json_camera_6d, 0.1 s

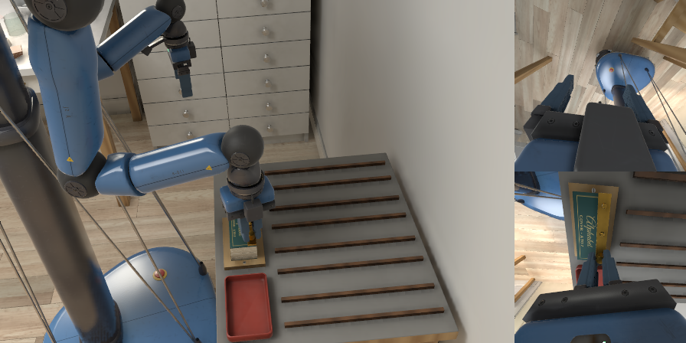R -13 122 1075, 5 75 66, 94 -25 21, 14. L -208 -249 1490, 5 75 66, 29 62 -73, 94. Base. Camera 880, -5 -75 -66
{"right": {"position": [-0.013, 0.122, 1.075], "rotation": [-0.324, -0.615, 0.719, 0.945, -0.253, 0.209], "gripper": 0.014}, "left": {"position": [-0.208, -0.249, 1.490], "rotation": [0.955, -0.232, 0.187, 0.293, 0.622, -0.726], "gripper": 0.094}, "base": [0.000, 0.000, 0.000]}

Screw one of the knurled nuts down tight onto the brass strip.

{"right": {"position": [-0.014, 0.124, 1.076], "rotation": [0.193, -0.660, 0.726, 0.980, 0.091, -0.177], "gripper": 0.012}, "left": {"position": [-0.208, -0.249, 1.490], "rotation": [0.955, -0.232, 0.188, 0.293, 0.622, -0.726], "gripper": 0.094}, "base": [0.000, 0.000, 0.000]}
